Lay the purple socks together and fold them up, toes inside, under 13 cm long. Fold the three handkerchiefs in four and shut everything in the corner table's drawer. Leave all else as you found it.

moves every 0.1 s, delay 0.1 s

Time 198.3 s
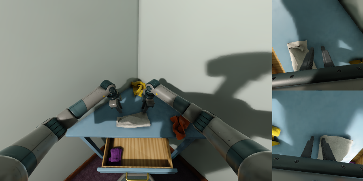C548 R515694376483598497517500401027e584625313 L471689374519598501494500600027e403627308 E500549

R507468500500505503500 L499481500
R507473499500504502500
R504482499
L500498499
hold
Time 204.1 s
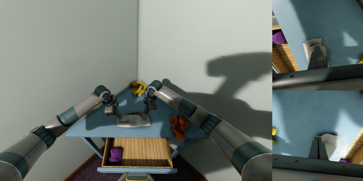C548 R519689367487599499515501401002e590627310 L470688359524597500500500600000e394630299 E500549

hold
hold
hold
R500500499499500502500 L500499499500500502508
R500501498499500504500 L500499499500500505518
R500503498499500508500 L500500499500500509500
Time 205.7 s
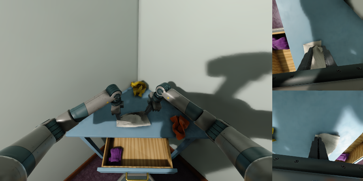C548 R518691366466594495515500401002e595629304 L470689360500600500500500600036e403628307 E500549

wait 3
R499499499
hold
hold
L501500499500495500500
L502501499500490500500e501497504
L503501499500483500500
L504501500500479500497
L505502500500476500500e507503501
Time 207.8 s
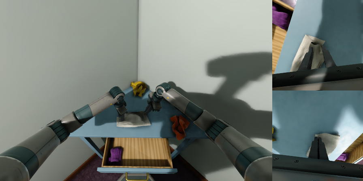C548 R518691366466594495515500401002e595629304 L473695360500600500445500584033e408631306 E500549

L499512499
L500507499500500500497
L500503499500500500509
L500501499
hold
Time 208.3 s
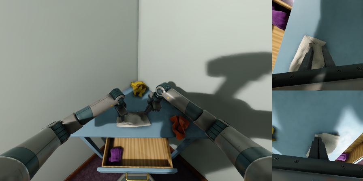C548 R518691366466594495515500401002e595629304 L473698361500600500445500584032e408631306 E500549

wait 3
L499501499500500500497
hold
hold
L499501500
L499501500501500500493
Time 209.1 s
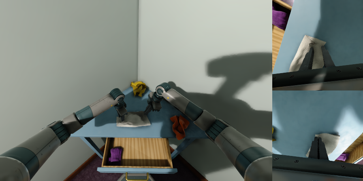C548 R518691366466594495515500401002e595629304 L473698361500600500445500584029e408631306 E500549

L498501501
L498501501501500500490
L497501502500500500490
L497501503500500501495
L496501504
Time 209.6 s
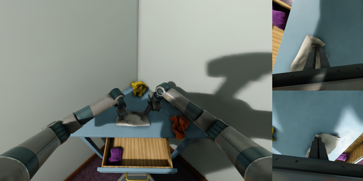C548 R518691366466594495515500401002e595629304 L472698361500600500445500584007e408631306 E500549

L496501503500500500495
L496501503
L496501503
hold
L497501502
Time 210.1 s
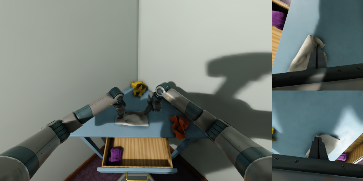C548 R518691366466594495515500401002e595629304 L471698363500600500445501584002e408631307 E500549

hold
L498501501
hold
L499499500501500500500
L499497500501501500500
L499493499502503498500
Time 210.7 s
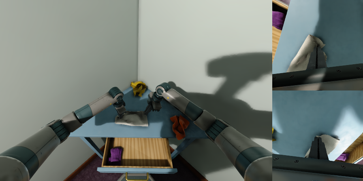C548 R518691366466594495515500401002e595629304 L471698363500600500445500584002e407630307 E500549

L499487498503505497500
L499483496503507495500
L500480496504508494500
L500482496503507495500
L500485497502506495500
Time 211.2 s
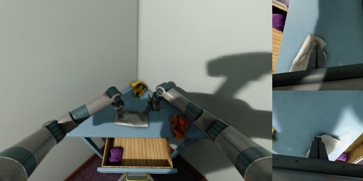C548 R518691366466594495515500401002e595629304 L471693362505600504452500587002e402629305 E500549

L500490498501504497500
L500493499
hold
hold
hold
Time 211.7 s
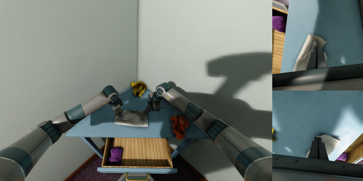C548 R518691366466594495515500401002e595629304 L471690362509599504456500590002e400628305 E500549

hold
R500497497 L500497498501501500500
R501494495501501500500 L500494497502502499500
R502488492502502499500 L500489494503505499500
R503483490503503499500 L500484492503507499500e493499496
R503477487504503498500 L500479489504509499500e490497496
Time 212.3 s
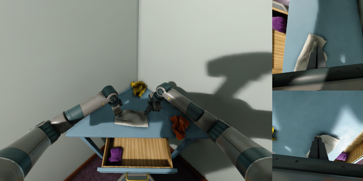C548 R518689365467594497513502401002e597629303 L471687361510599507459498591002e398628304 E500549

R504473485504503498500 L501475488505511498500
R505469483505504498500 L501472486506512498500
R505467482505504498500e513500492 L501469486506513498500
R505466481506504498500 L501467486506513498500
R505465482506504498500 L501466486506512497500
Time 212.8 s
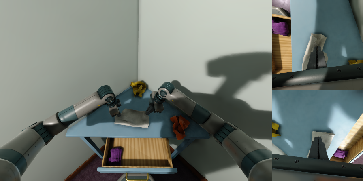C548 R520678359469595505508508401002e603629299 L471677356514598512474492596002e392626303 E500549

R505465483506504498500 L501467487506511498500
R505466484505504498500 L501468488505510498500
R505468486505503498500 L502469490505509499500
R504468488504503499500 L502469491505508499500
R505467488505503499500 L503467491505507499500
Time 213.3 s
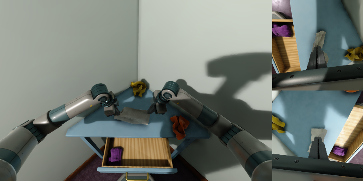C548 R522665353472595514504516401002e607627298 L472665352519597518487485598002e387621303 E500549

R505465489505503499500 L502465491505507499500
R505463488506503499500 L503463491506507499500
R505462488506502499500e507487510 L504462491506507499500
R504462488506502499500e511480514 L504462491506506499500
R505463489505502499500e514473518 L504463492506506499500
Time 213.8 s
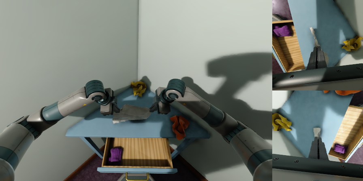C548 R523651349474594522500523403002e610623301 L473651349522595523495477597002e384617306 E500549

R505465490505502499500e515468520 L504465493505505499500
R504467491505502499500e515466521 L503467493505505500500
R503471491504502499500e513467519 L503471494504504500500e498484513
R503475492503502499500e509474516 L503475495504504500500e494479514
R502481494502501500500 L502481496e494481512
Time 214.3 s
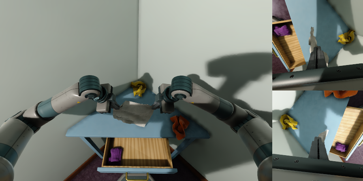C548 R525639346476593529498530405002e615611308 L474639347524593528501471596002e383612310 E500549

R502487496502501500500 L501486497502502499500
R501492497501500500500
hold
hold
hold
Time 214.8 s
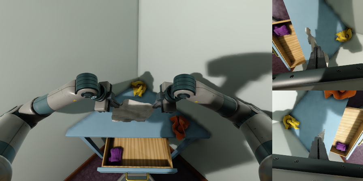C548 R525635345477592531497531405002e616609310 L474635346525592529503469595002e382608312 E500549

hold
hold
hold
L500499498
hold
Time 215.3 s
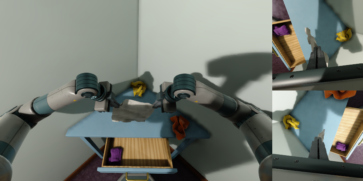C548 R525635345477592531497531405002e616609310 L474635346525592529503469595002e382608312 E500549

hold
L500499499
hold
hold
hold
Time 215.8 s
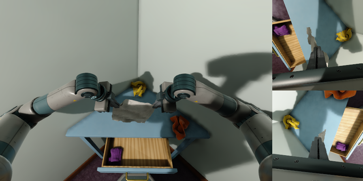C548 R525635345477592531497531405002e616609310 L474635346525592529503469595002e382608312 E500549

hold
hold
hold
hold
hold
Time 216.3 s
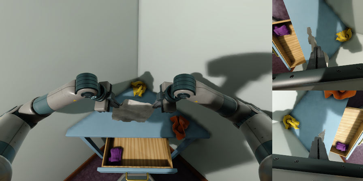C548 R525635345477592531497531405002e616609310 L474635346525592529503469595002e382608312 E500549

Re501495502 L501502499500500501500
R500498500500500499500e502491505 L501506500
R501497502e503486508 L502513501500500502500
R501496504500501498500e502485510 L503518502500499502500
R502496505500501498500 L504520503501499502500
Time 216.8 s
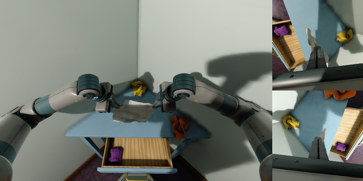C548 R525635346478593531498531405002e617606312 L475638347524593529503469595002e383610312 E500549

R502496506500501497500 L504520504501499502500
R502499510 L504518508501499503500
R502502516500501497500 L504516512
R502506524 L504513520500499503500
R503509531500501498500 L504512526
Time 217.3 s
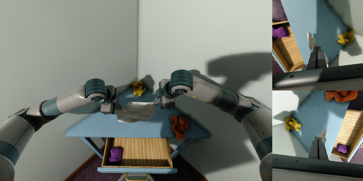C548 R526635351481593531497531405002e616603314 L477646351520593530503469595002e386612312 E500549

R503512535501501498500 L504512530500499502500
R503514537 L503513531
R502517537 L502516531
R502521536 L501519530
R501526536 L500524530
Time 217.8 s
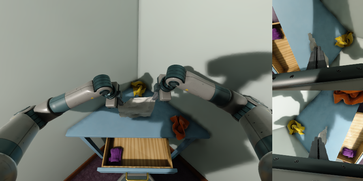C548 R527641365484594531497531405002e614603315 L478652363518594530502470595002e390612314 E500549

R501531536 L500527529
R500534536 L500530528
R501536534 L500531527
R501537532 L500531525
R501538531 L501532524502500500500
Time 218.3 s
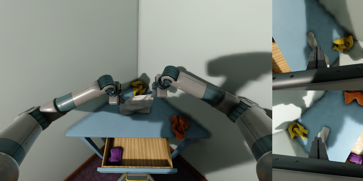C548 R528654379483594531497531405002e611606315 L478663374519594530502469595002e392614314 E500549

R500539529502500500500 L500532522
R500540528503500500500 L500533521503500500500
R501539525 L500532519503500500500
R501539523503500500500 L500531517503500500500
R501539520503500500500 L500531514503500500500
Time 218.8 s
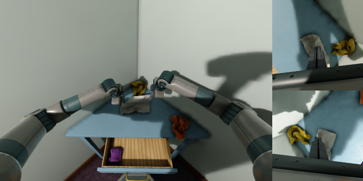C548 R528670390483593533497533406002e606611315 L479676382518593532502467594002e396618313 E500549

R501540517504500500500 L500530513503500500500
R500539515504500500500 L500530511503500500500
R500538513 L500528510503500500500
R500532511503500500500 L500523507503500500500
R500524508 L500518505
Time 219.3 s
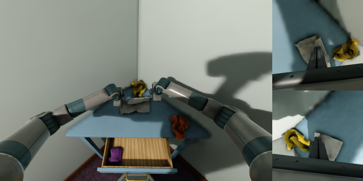C548 R528686396484592536497536407002e601616314 L479688387518592535502464593002e399622311 E500549

R500514504 L500510503502500500500
hold
hold
hold
hold
R500494499 L500496500
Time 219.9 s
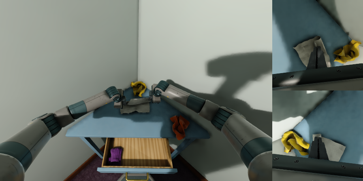C548 R528689398483591537498537407002e600618313 L479691388518591537502462593002e400623311 E500549

R500487498 L500493502
R499476497 L501488505
R499467496 L501484507
R499462494 L501481508
R499460493 L501480507
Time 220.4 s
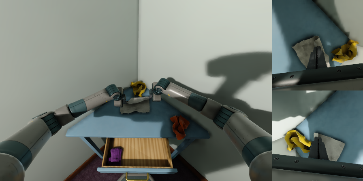C548 R528681397484591537497538407002e602615314 L479687390519591537502462593002e400621313 E500549

R499465492 L501482506
R499472491 L501485505
R499484490 L501491502
R498493488501500500500 L501496499
R498501484 L501499496501500500500
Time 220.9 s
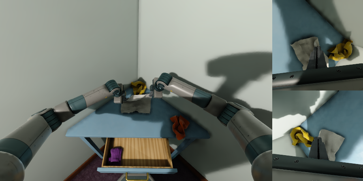C548 R528672393484591538497538407002e605612315 L479682392519591537502462593002e400619315 E500549

R498506481 L501501494
R498509479502500500500 L500502491502500500500
R498512478 L500503490502500500500
R498513478502500500500 L500503490502500500500
R498514479502500500500 L500504491502500500500
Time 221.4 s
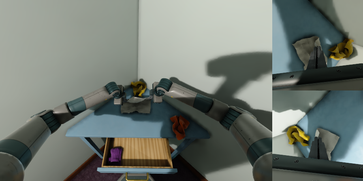C548 R527675386484590540497540408002e608615311 L480683390518590538502460592002e399620313 E500549

R498517480502500500500 L501506491502500500500
R499520482502500500500 L501509491502500500500
R499525482502500500500 L501513490502500500500
R499528483 L500516490502500500500
R499530484502500500500 L500518490503500500500
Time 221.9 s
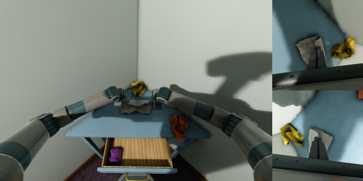C548 R526684379484589542497542409002e609620305 L480687387518589541502458591002e398623310 E500549

R499529485502500500500 L500518490
R499525488502500500500 L500515491
R499518491 L500511494
R499511494 L500507496501500500500
hold
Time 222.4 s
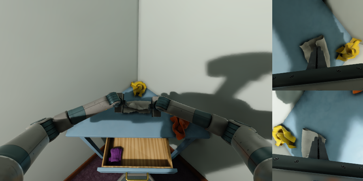C548 R526693375484589544497544410002e608625300 L480693384518589543502456590002e398626307 E500549

hold
R500500499
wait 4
L500499499499500500500
R500500499497500500500 L500500499497500500500
R500502498493500500500 L500501498493500500500
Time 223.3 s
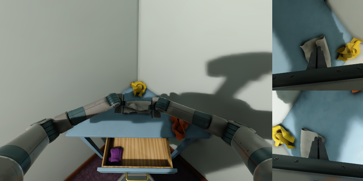C548 R526694375484589543497544410002e608625300 L480694384518589543502456590002e398626307 E500549

R500504497488500500500 L499504498487500500500
R500506496483500500500 L499505498483500500500
R500506495481500500500 L499506497481500501500
R500505495481500500507 L499504496481500500510
R500503494484500500500 L500503495484500500507
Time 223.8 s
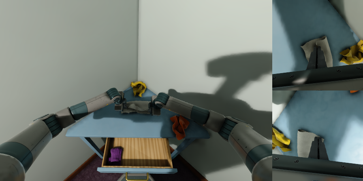C548 R526696374484596524497524403007e605622306 L480696383518596523502476597006e403622313 E500549

R499501493487500500512 L499501494487500500514
R499500492490500500500 L500500493489500500500
R500499492491500500506 L499499492491501500513
R500499492492500500500 L498500491493500500500
R500499491493500500500 L498500490494500500500
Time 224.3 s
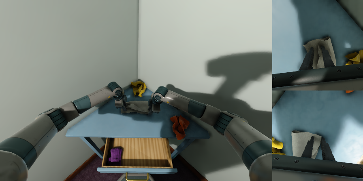C548 R526697372483598511497510401025e602620310 L479696381518598509503490599028e406620317 E500549

R499499489494500500500 L497500487495500501500
R499499487495500500500 L496499485496500501500e500503497
R500498486496500500500 L495498481496500500500
R500498485496500500500 L493499479497500500500
R501498487 L492499478497500500500
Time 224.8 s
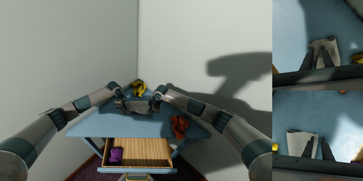C548 R526697368483599503497503400025e601620310 L478697376517598503503497600028e404621315 E500549

R500497490498500500500 L491499478497500500500
R502494493 L493498482
R503490497499500501503 L493498486
R505483499 L495493492
R507478501500500502500 L496487497
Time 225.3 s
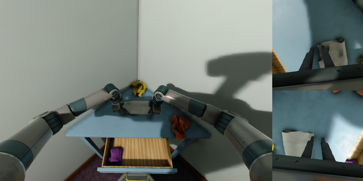C548 R526695365483598501497500400028e603619310 L475696369517598500503499600028e400621312 E500549

R508474502500500502500 L498478502
R508474502500500502500e510493500 L498472505
R506477501500500502500 L499472505
R506482500 L499475505
R503488500500500501500 L499484503
